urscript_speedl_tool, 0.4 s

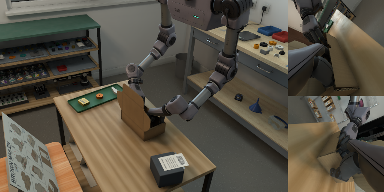R -10 921 1281, -26 87 -42, 61 -18 -77, 30, tips 15 30 123, 23 78 126, 5 73 125, -11 40 63, -27 37 57. L 88 943 1162, -28 94 -18, 63 4 -77, 43, tips 15 -18 124, 23 -76 125, 5 -76 125, -11 -41 66, -27 -38 59. Base. Camera 1742, 2 54 84, 100 -4 0

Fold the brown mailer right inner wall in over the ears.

speedl(in_tool([0.000, 0.002, 0.000, 0.00, 0.00, 0.00]), a=5) # right
rq_move(201) # right
set_thumb([0.000, 0.009, -0.001]) # right
set_index([0.000, -0.004, -0.002]) # right
set_middle([0.000, -0.006, 0.000]) # right
set_ring([0.000, 0.002, -0.002]) # right
set_little([0.000, 0.003, -0.004]) # right
speedl(in_tool([-0.014, -0.006, -0.036, 0.02, 0.00, 0.00]), a=5) # left
rq_move(100) # left
set_thumb([0.000, 0.000, -0.002]) # left
set_index([0.000, 0.000, -0.003]) # left
set_middle([0.000, 0.000, 0.000]) # left
set_ring([0.000, 0.000, 0.000]) # left
set_little([0.000, 0.000, 0.000]) # left
set_base([0.000, 0.000, 0.000])
